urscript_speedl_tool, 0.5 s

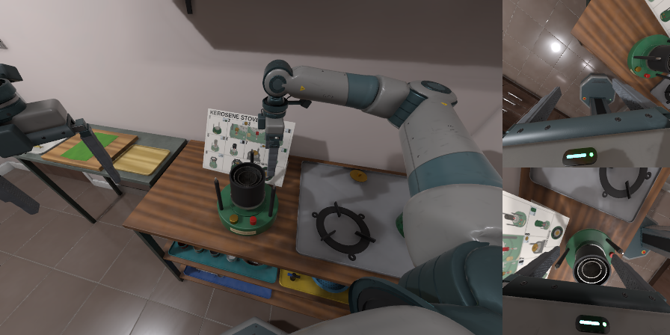R 64 422 480, 0 100 0, -2 0 -100, 128. L -350 293 237, 1 100 0, 84 0 55, 128. Base. Camera 689, 0 70 72, 100 0 0

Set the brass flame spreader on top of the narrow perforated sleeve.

speedl(in_tool([0.216, -0.083, 0.081, -0.01, 0.00, -0.07]), a=5) # right
rq_move(75) # right
speedl(in_tool([-0.001, 0.002, -0.001, 0.00, 0.00, 0.00]), a=5) # left
rq_move(0) # left
set_base([0.000, 0.000, 0.000])
